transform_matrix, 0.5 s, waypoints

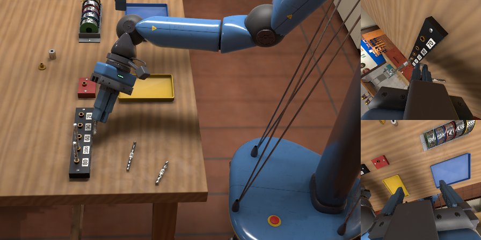R 631 4 191, 0 0 -100, 0 -100 0, 94. L 637 341 59, 25 69 -68, -73 -32 -60, 7. Camera 420 1193 925, 2 -71 -71, -99 -8 6
right matrix: 1.000 0.000 -0.001 0.631 0.000 -1.000 0.000 0.004 -0.001 0.000 -1.000 0.191; gripper: 0.094
left matrix: 0.630 -0.735 0.250 0.637 -0.650 -0.324 0.687 0.341 -0.424 -0.596 -0.682 0.059; gripper: 0.007

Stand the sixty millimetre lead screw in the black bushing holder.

right matrix: 1.000 0.000 0.000 0.630 0.000 -1.000 0.000 0.004 0.000 0.000 -1.000 0.191
left matrix: 0.962 -0.066 0.264 0.658 -0.191 -0.855 0.482 0.355 0.194 -0.515 -0.835 0.081; gripper: 0.000
